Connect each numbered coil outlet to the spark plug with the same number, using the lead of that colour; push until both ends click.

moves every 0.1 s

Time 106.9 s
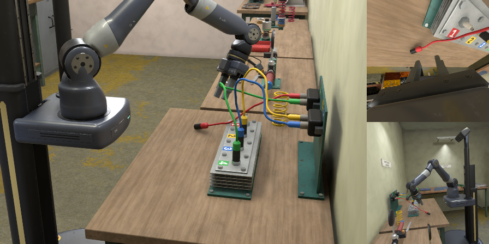C521 R529635643459585467548489413038e489537639

R480529515496489515500
R480528515496490515500
R483523513497491513500
R487518510498493510500
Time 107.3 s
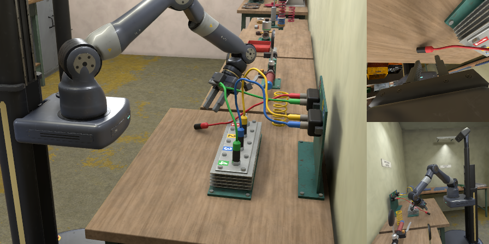C521 R522647650447572455562497422038e494550648

R491511506499496506500
R495506503500498503500
hold
hold
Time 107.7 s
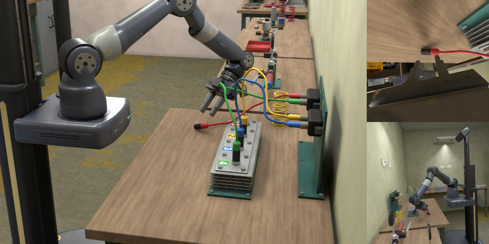C521 R519651652445568452566500424038e495554651

hold
hold
R499499499500501500500
R499500499500503499500
R498500498500507497500
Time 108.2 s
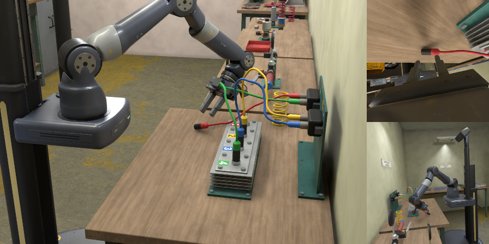C521 R519651651444569454563499422038e496554651

R497499497500510495500
R497499497500514494500
R497499497500516493500
R497500496500517493500
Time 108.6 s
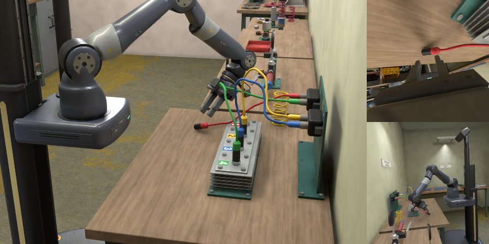C521 R518651650442574466545494411038e496550646

R497499496500518493500
R498499496500518493500
R498500496500518493500
R498500496500518492500
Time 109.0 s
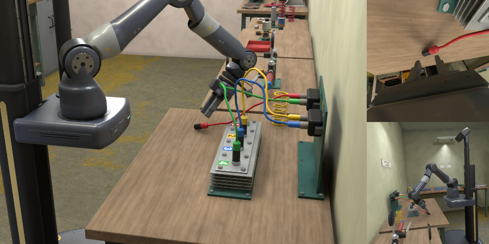C521 R518651649443580482518490402038e495545640

R498499496500517492500
R498499496500517493500
R498499496500517493500
R498499496500518493500
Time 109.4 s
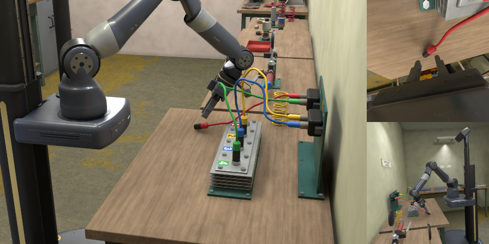C521 R517651647449586495491490401038e492539635

R498499496500518492500
R499500495501517492500
R499500495501517493500
R500499495500518493500
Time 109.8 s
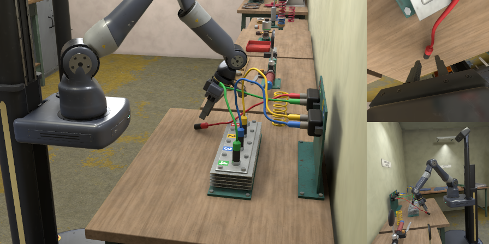C521 R517651646459591508464493407038e489533629

R500499496500518493500
R499499495500517493500
R499499495500516493500
R499499496500515493500
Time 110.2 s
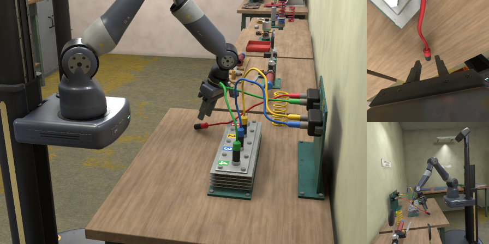C521 R517651644472595517441497419038e484528625

R500499496500512494500
R500499497500508497500
R499499498500504499500
hold
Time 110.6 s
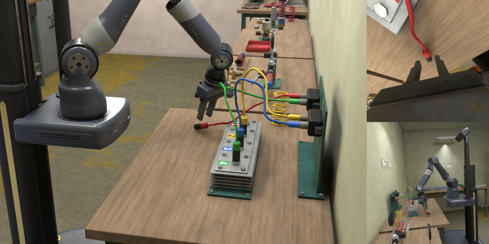C521 R517651643478596519433500426038e482526624

hold
hold
R497505503
R494512505
R494520505501500500500
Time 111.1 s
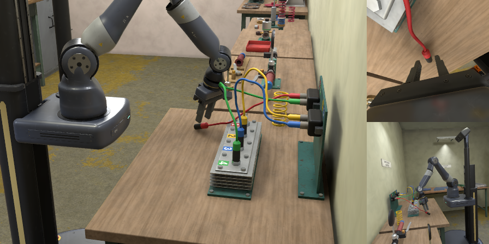C521 R516655644478596519433500426038e483527625

R495524503
R498519501
R500511499
R500505499
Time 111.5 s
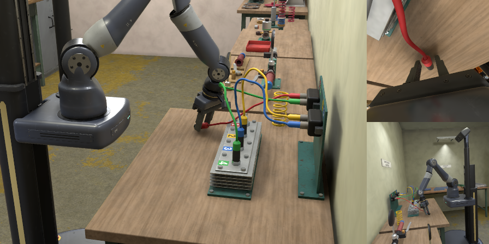C521 R515662645478596520433500426038e488532626

hold
hold
R499499499500501500462
hold
R499499499500500500500
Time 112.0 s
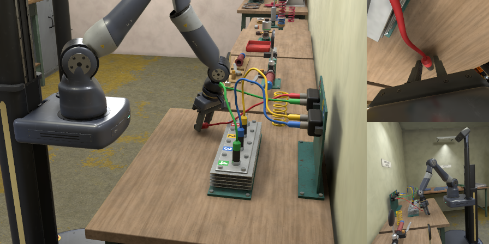C521 R515662645478596520432500426028e488532626

hold
hold
hold
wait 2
R499497500
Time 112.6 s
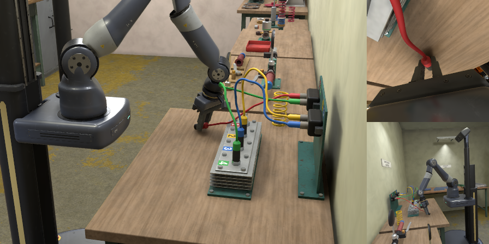C521 R515662645478596520433500426019e488532626

R500494499
R501487498499500499500
R503481497497501498500
R507477494494502495500
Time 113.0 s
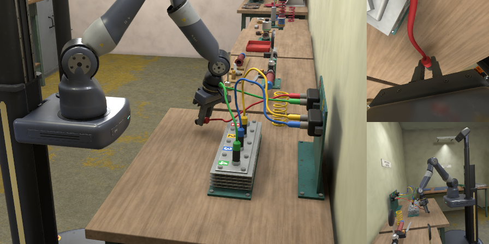C521 R517656644481597517432499427019e485529626

R513476489491503493500
R517477486488504491500
R520479484486504489500
R521480484485504488500
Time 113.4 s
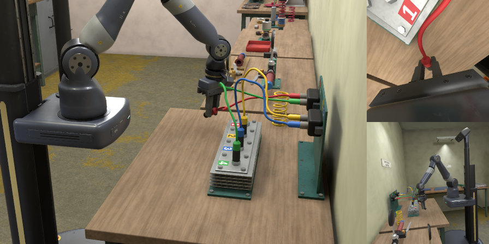C521 R524647638495600500427496431019e477522626

R521480483485505488500
R521480483485505488500
R520480483485504488500
R520480484485504488500
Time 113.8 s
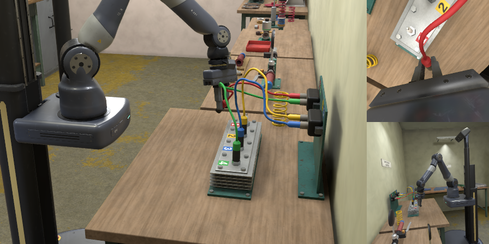C521 R533638631512597477422495438019e472519628

R521480484486505488500
R521480483486505488500
R520480483485505488500
R518484485485505489500
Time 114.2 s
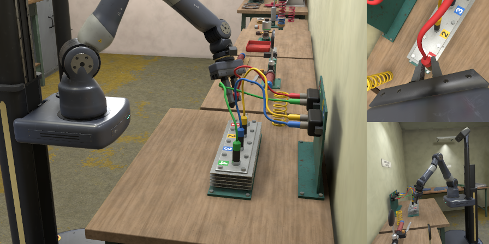C521 R542630624525586456417496445019e471519631

R517489486485505489500
R515496487485504488500
R514500488485504488500
R511502490487504490500
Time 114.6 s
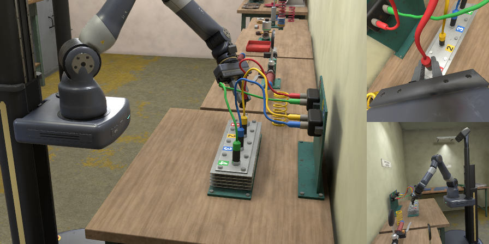C521 R549629619534569437413499451019e476523635

R509502492490503492500
R505501494493502495500
R502501496496501497500
R500500498
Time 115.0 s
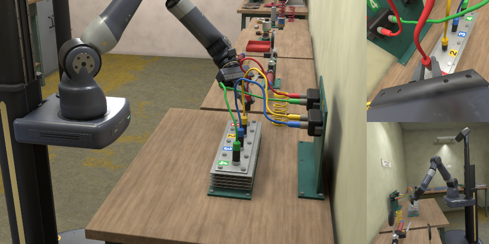C521 R551629617537561430411501454019e481528638

hold
hold
R499502499
R498506498
R498510498
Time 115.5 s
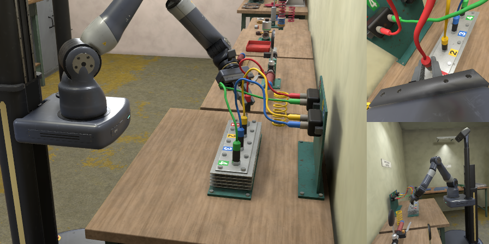C521 R551631617537561430411501454019e481528638

R499513499
R499514499
R499513499
R499513499
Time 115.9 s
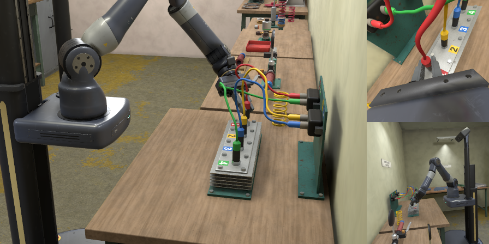C521 R551637617537561430411501454019e484532640

R499514499501500501500
R499516499
R499517499503500502500
R499517499
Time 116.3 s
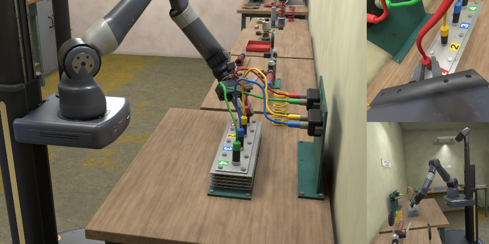C521 R551640617537561430411501454019e486534640

R499519499
hold
hold
R499511499502500501500
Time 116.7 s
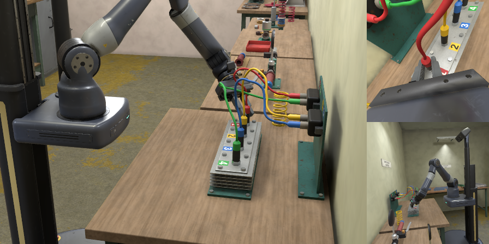C521 R551640617537561430411501454019e487535640

R499504499501500501500
R499501499
R499499499
R499498500
R499498500500500500500
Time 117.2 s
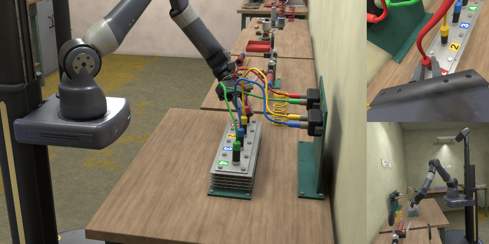C521 R551640617537561430411500454019e486534640

hold
hold
R499498500500500500513
hold
hold
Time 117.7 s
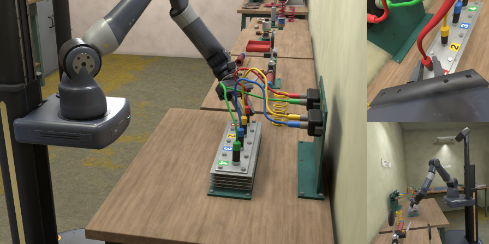C521 R551639617537561430411500454030e486534640

hold
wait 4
R499500498
hold
hold
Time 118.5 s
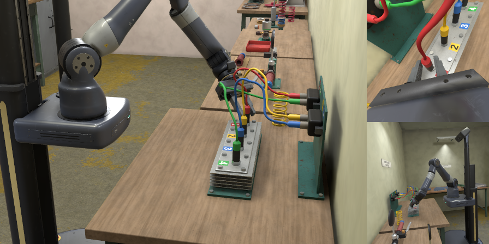C521 R551640617537561430411500454032e486534640

hold
R498499502500500500538
R496497505
R492493513
R487488521
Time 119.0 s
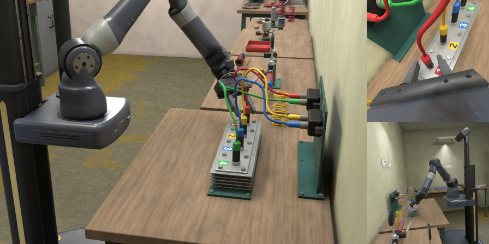C521 R549638620537561430411500454052e484533642

R483480529
R481474534
R482474532
R484478527
